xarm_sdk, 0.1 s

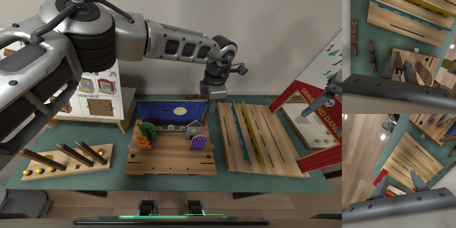R 289 -366 282, -1 0 -100, 71 71 0, 60. L 437 -153 165, 0 -13 -99, -100 1 0, 26. Base. Head 0 52. Camera 115 0 527, 61 0 -79, 0 -100 0
right.set_servo_cartesian([288.6, -366.3, 282.0, -179.9, -0.5, 134.9])
right.set_gripper_position(465)
left.set_servo_cartesian([437.3, -152.7, 165.1, 180.0, -7.7, -90.5])
left.set_gripper_position(201)
base.move(0.0, 0.0, 0.0)
head.move(0.1, 52.1)

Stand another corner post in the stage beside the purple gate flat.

right.set_servo_cartesian([288.9, -366.1, 282.2, -179.9, -0.5, 134.9])
left.set_servo_cartesian([437.3, -152.7, 167.6, 179.9, -7.7, -90.5])
base.move(0.0, 0.1, 0.0)
head.move(0.0, 52.0)
